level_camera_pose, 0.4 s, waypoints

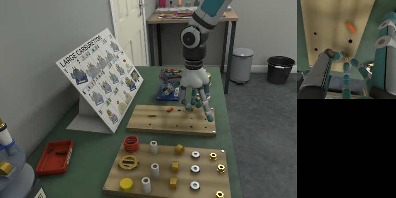R 127 449 691, 0 100 0, 79 0 61, 23, tips 0 -20 147, 112 -36 130, 11 16 146, -11 16 147, -110 -36 132. Base. Camera 492, -4 51 86, 100 7 0
R532612423500600500579500561023t500500500i500500500m500500500r500500500l500500500 B500500500

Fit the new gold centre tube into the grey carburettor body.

R532615423500600500579500561023i502499498r499500500l496498496
